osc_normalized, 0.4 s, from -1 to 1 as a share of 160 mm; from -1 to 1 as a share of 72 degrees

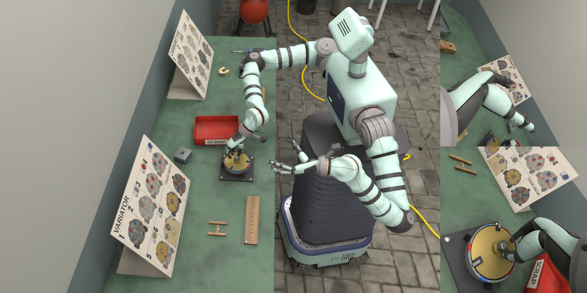R 518 55 73, 0 0 -100, 99 14 0, 12, tips 12 22 105, 13 56 105, 6 36 62. L 408 313 348, 57 -81 14, -81 -53 26, 81, tips 13 10 103, 18 -89 104, 3 -89 105. Base. Camera 710 1135 1290, -9 -68 -73, -99 15 -3

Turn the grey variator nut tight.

[-0.135, 0.070, -0.004, 0.000, 0.000, 0.000, 0.72, 0.006, 0.001, -0.002, 0.000, 0.000, 0.000, 0.000, 0.000, 0.000, 0.002, 0.018, -0.005, 0.000, 0.000, 0.000, -1.00, 0.000, 0.000, 0.000, 0.000, 0.000, 0.000, 0.000, 0.000, 0.000, 0.000, -0.002, -0.001]
